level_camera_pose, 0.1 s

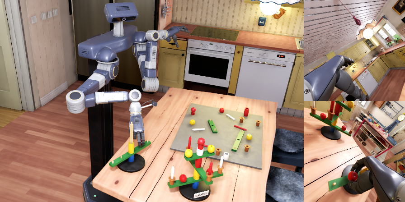R -18 953 1367, 8 100 1, 9 1 -100, 26, tips 14 25 124, 24 66 125, 6 66 125, -10 43 56, -22 42 51. L 225 584 2020, 63 64 44, -53 77 -37, 96, tips 15 12 123, 21 -106 124, 4 -106 125, -13 -107 122, -28 -104 102. Base. Camera 1063, 2 46 89, 100 -4 0
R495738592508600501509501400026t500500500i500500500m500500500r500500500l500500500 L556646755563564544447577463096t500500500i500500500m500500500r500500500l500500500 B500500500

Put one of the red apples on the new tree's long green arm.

R495739592508600501509500400011t502522493i498488496m499491497
